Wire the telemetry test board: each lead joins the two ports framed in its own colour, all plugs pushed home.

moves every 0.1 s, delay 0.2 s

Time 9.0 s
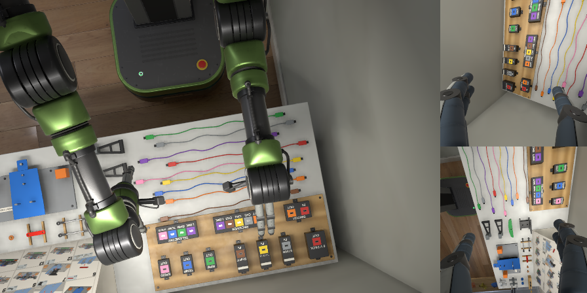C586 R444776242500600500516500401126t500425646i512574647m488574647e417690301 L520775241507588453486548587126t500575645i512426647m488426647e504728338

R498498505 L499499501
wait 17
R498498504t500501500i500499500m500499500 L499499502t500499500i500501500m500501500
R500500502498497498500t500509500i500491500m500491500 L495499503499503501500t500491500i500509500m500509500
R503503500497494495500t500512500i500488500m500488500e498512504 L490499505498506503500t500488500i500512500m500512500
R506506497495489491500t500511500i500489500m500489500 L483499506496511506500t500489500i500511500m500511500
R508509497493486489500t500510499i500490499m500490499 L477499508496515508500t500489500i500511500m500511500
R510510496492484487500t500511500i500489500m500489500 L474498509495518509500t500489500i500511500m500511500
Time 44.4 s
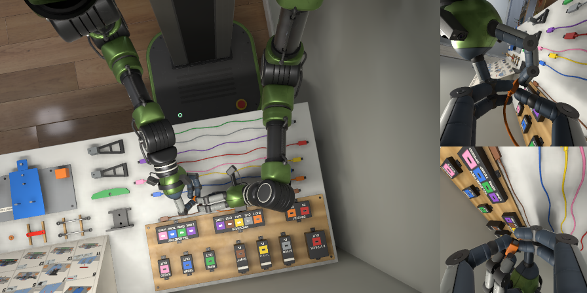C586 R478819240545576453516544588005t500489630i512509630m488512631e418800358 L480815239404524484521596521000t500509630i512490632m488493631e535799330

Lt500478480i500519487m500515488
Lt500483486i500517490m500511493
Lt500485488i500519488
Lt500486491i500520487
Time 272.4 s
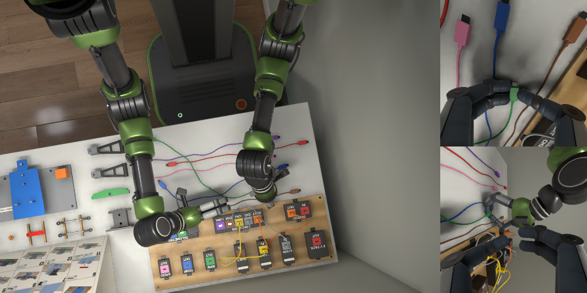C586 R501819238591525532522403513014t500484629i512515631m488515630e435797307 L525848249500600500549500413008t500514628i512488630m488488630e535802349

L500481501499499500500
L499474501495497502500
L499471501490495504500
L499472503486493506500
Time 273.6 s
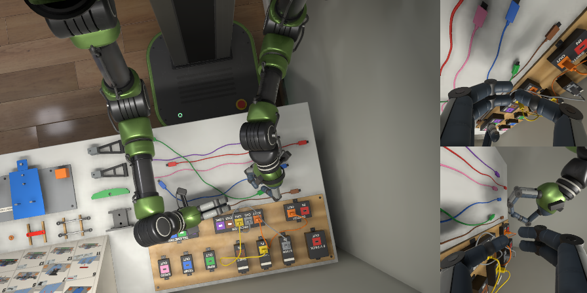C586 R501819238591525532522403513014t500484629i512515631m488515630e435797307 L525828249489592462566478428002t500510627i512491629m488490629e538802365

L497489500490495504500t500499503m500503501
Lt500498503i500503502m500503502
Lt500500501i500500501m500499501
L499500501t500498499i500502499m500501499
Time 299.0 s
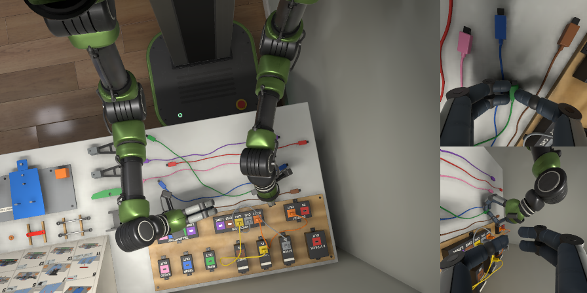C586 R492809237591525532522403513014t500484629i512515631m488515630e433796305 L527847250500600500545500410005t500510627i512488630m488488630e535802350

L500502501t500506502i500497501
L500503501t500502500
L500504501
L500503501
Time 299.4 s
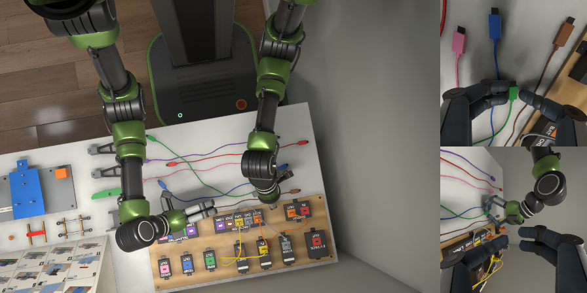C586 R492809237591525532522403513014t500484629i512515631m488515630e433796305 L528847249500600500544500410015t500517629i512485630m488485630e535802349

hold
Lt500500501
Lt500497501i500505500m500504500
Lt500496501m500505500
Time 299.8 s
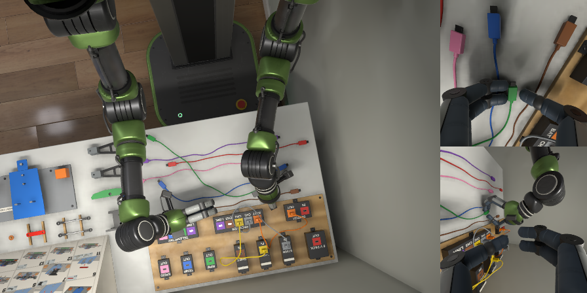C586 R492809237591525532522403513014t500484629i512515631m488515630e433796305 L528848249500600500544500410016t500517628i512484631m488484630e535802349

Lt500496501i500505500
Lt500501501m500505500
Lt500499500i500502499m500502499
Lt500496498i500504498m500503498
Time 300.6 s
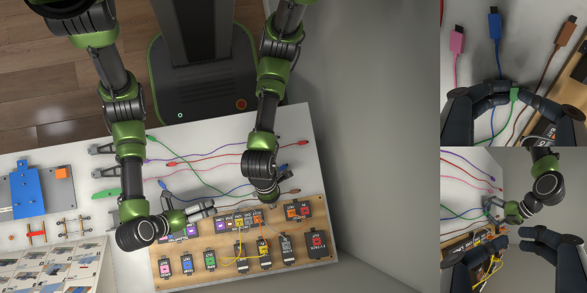C586 R492809237591525532522403513014t500484629i512515631m488515630e433796305 L528848249500600500544500410009t500514628i512488631m488488630e535802349

L500497502t500491495i500508496m500507496
L500493501
L500490501
L500490501t500491495
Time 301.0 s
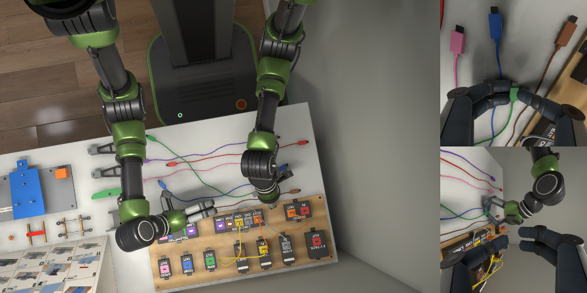C586 R492809237591525532522403513014t500484629i512515631m488515630e433796305 L528848249500600500544500410008t500513628i512488631m488488630e535802349

L500492501
hold
hold
hold
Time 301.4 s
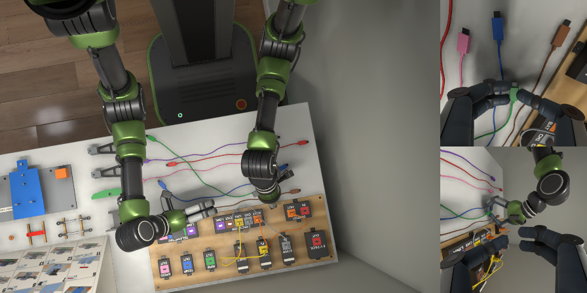C586 R492809237591525532522403513014t500484629i512515631m488515630e433796305 L528845249500600500544500410007t500513628i512488631m488488630e535802349

hold
L500497501
L500494501
L500487501
L499480501498499500500
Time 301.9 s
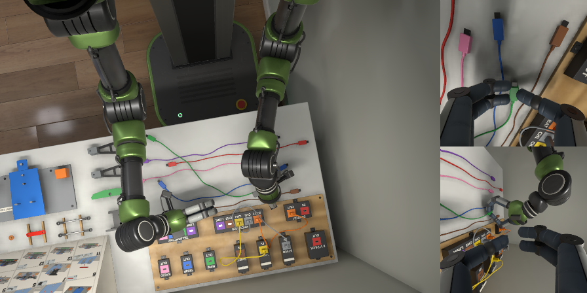C586 R492809237591525532522403513014t500484629i512515631m488515630e433796305 L528844249500600500544500410007t500513628i512488631m488488630e535802349

L497473500495497502500
L494470501491495504500
L491469501487493506500
L489471501484491507500
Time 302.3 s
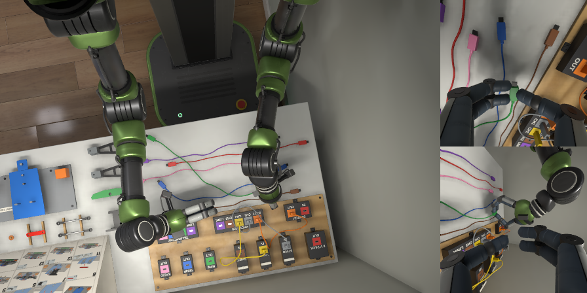C586 R492809237591525532522403513014t500484629i512515631m488515630e433796305 L527837249499600497546498411007t500513628i512488631m488488630e535802349

L487472500483490508500
L485475500482489508500
L481479499482489508500
L477483499481489508500
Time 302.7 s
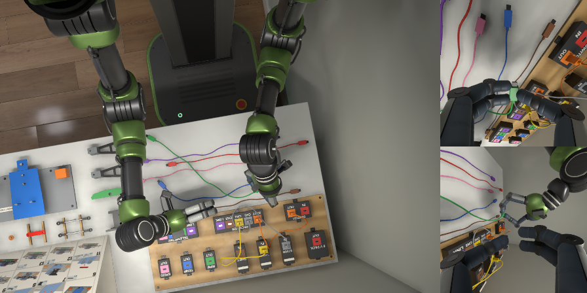C586 R492809237591525532522403513014t500484629i512515631m488515630e433796305 L523828248492597479556486418007t500513628i512488631m488488630e536802354

L474487498481490508500
L472489498481490508500
R501500502 L471490498482489508500
R502501503 L471490498482489508500
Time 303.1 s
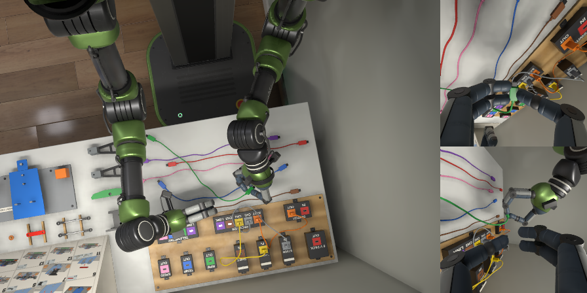C586 R492809237591525532522403513014t500484629i512515631m488515630e433796305 L515822247488589457567475430007t500513628i512488631m488488630e537802360

R505507507 L473490498483490507500
R508512510 L476492498484492507500
R508511510 L484494499
L492497500
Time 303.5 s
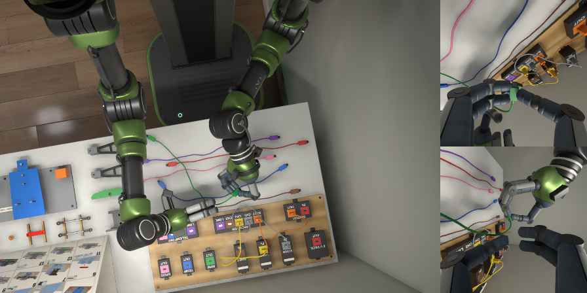C586 R492810237591525532522403514014t500484629i512515631m488515630e433797306 L507819246488579440576469443007t500513628i512488631m488488630e539802363

L498498501498499501500
hold
L500500501
hold
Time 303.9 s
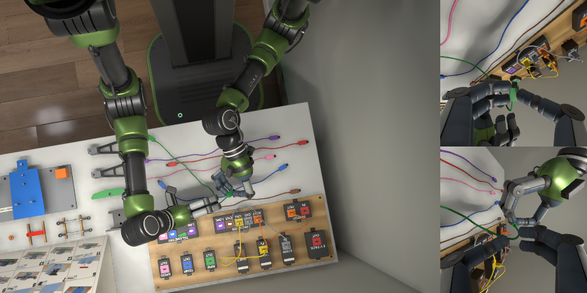C586 R494813240591525532522403513014t500484629i512515631m488515630e433797308 L503817245488572432580467450007t500513628i512488631m488488630e540802363

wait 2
R508501504501500501500
R515503507502499502500
R522505509503499503500
R524506510503499503500
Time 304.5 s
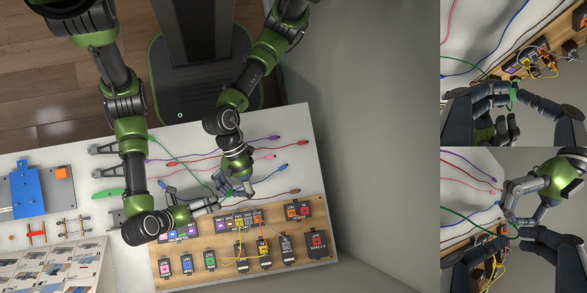C586 R495813240591525532522403513014t500484629i512515631m488515630e433797308 L503817245488572432580467450007t500513628i512488631m488488630e540802363

R521505509
R517504507
R510503505
hold
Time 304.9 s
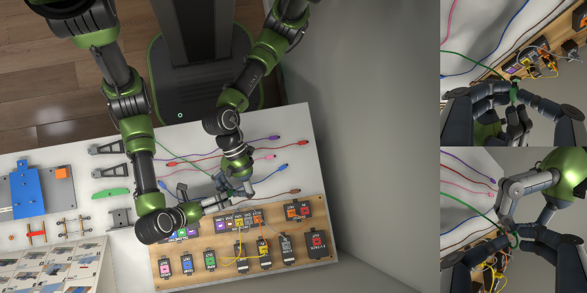C586 R502815243590527534525404510014t500484629i512515631m488515630e436797308 L503817245488572432580467450007t500513628i512488631m488488630e540802363

hold
Rt500504500i500496500m500496500
Rt500505500i500495500
Rt500505500m500495500
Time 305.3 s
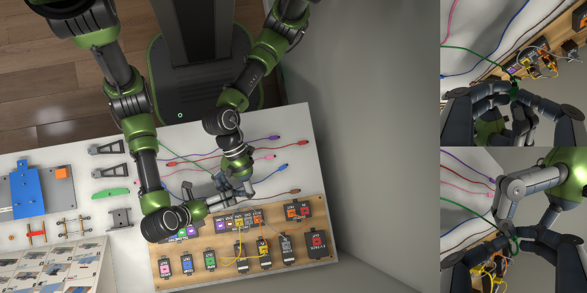C586 R504816244590527534525404510014t500484629i512515630m488515630e436797309 L503817245488572432580467450007t500513628i512488631m488488630e540802363

Rt500505500i500495500m500495500
Rt500505500i500495500m500495500
Rt500499500i500495500m500495500
Ri500498500m500495500
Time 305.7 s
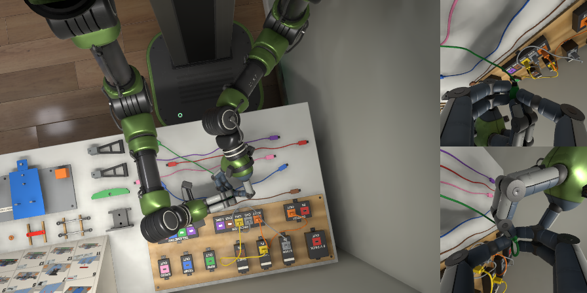C586 R504816244590527534525404510005t500489630i512511630m488510630e436797309 L503817245488572432580467450007t500513628i512488631m488488630e540802363

Ri500500499m500495501
Ri500501500m500495500
Rt500501500i500499500m500498500
Rt500511493i500492496m500494495
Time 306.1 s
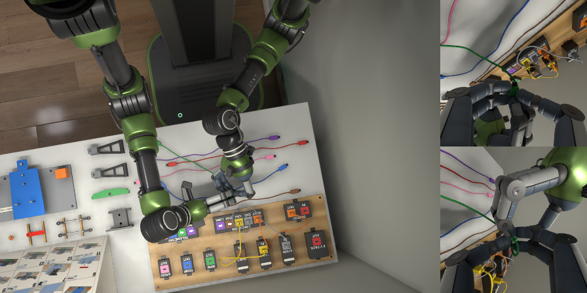C586 R504816244590527534525404510002t500488630i512509631m488505631e436797309 L503817245488572432580467450007t500513628i512488631m488488630e540802363

Rt500520485i500484491m500487490
Rt500525477i500479486m500482485
Rt500523479 Lt500493496i500507496m500506497
Rm500485488 Lt500494498i500506497m500505498
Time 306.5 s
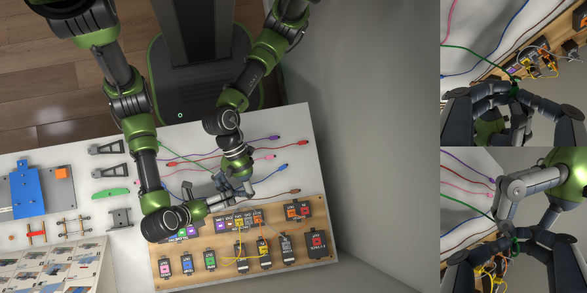C586 R504816244590527534525404510000t500491628i512509630m488501629e436797309 L503817245487572432580467450007t500513628i512488631m488488630e540802363

Rt500522480 Lt500495498i500505498m500504498
Ri500478486 Lt500498499i500502499m500502499
L500500500500501499500t500500499i500499500m500499500
L501501501500506497500t500502499i500498500m500498500
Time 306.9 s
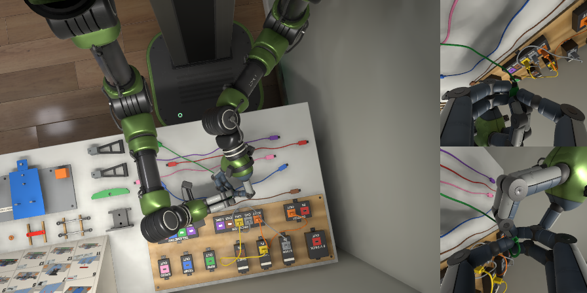C586 R504816244590527534525404510000t500492627i512509630m488499627e436797309 L503817245488572432580467450008t500513629i512488631m488488630e540802363

L503502501500512494500t500503500i500497500m500497500
L504503501499518491500i500497500m500497500
Rt500519485i500480486m500487491 L504503501499520490500t500502500
Rt500516489i500482488m500489493 L505504502499521489500
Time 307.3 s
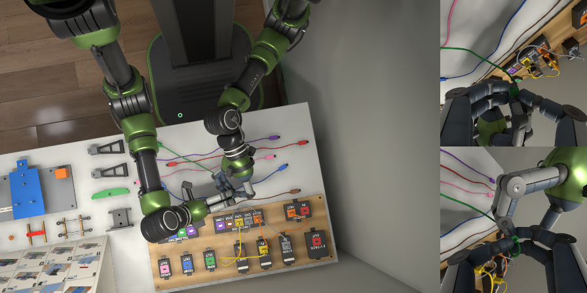C586 R504816244590527534525404510000t500493626i512509631m488499627e436797309 L503818245486573433576465446012t500515628i512486631m488486631e540802364

R500499501t500513492i500484490m500492495 L504503502499521490500i500498500m500499500
Rt500510494i500487492m500494496 L504503502499519491500t500500501m500499500
Rt500509495i500488493m500495497 L503501501499515493500t500501501m500499500
L502501501499510495500
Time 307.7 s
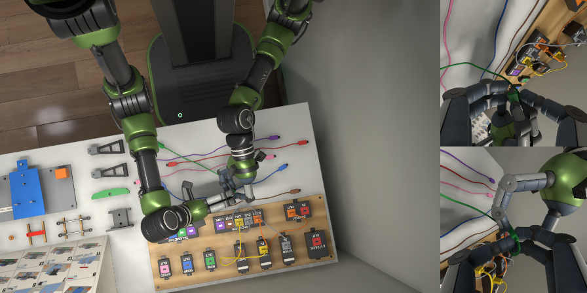C586 R505816244590527534525404510000t500494626i512510632m488499628e436797309 L504819245479575437556456430016t500517628i512484631m488484631e542802370

L501500501
hold
Lt500498501i500503500m500503500
Lt500496501i500505500m500505500
